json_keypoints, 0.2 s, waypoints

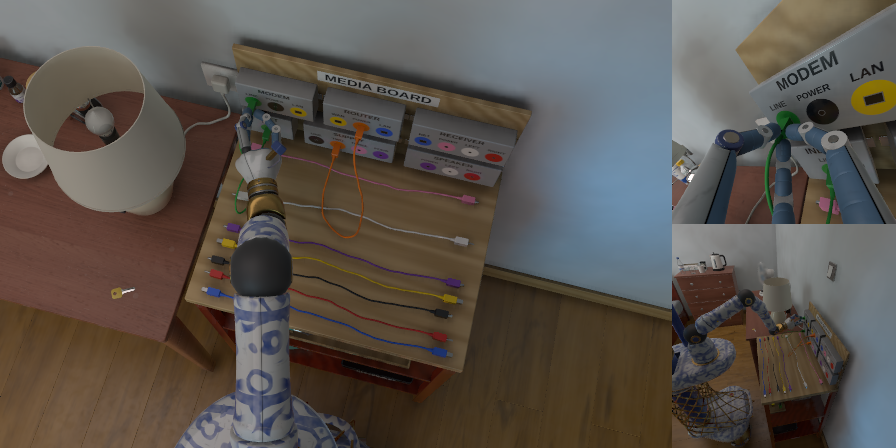R 756 152 945, 96 29 0, 14 -47 -87, 9, tips 0 -13 146, 9 6 145, -12 6 146. Base. Camera 92 -105 2248, 33 4 -94, 13 -99 0
{"arm": {"points": [640.7, 117.8, 944.1, 753.6, 159.0, 957.0, 757.8, 145.3, 932.0], "thumb": [0.0, -13.1, 146.2], "index": [9.4, 5.8, 145.1], "middle": [-11.6, 5.8, 145.6]}, "base": [0.0, 0.0, 0.000]}

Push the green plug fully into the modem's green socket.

{"arm": {"points": [634.7, 117.0, 943.9, 746.7, 161.4, 963.7, 753.0, 140.2, 924.8], "thumb": [0.0, -21.3, 146.7], "index": [16.9, 9.9, 146.5], "middle": [-16.9, 10.3, 146.7]}, "base": [0.1, 0.0, -0.001]}
